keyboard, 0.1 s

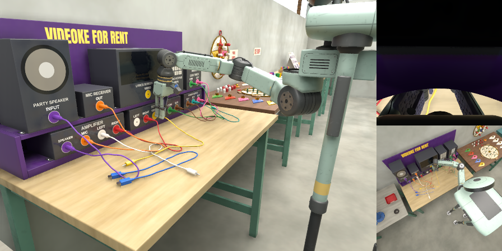R -120 301 1112, -13 99 8, 52 0 85, 13. Base. Camera 369, 0 31 95, 100 -1 0

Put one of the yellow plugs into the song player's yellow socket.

> a3 w2 x13
